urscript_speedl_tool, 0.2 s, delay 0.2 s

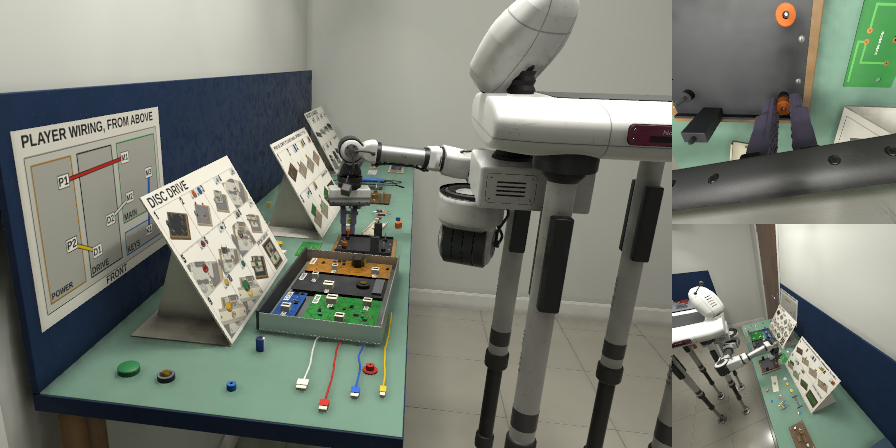R 44 448 1392, 0 100 0, -99 0 -10, 13. Base. Camera 1312, 1 30 95, 100 -2 0

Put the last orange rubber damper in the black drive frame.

speedl(in_tool([0.000, 0.000, 0.011, 0.00, 0.00, 0.00]), a=5)
rq_move(254)
set_base([0.000, 0.000, 0.00])
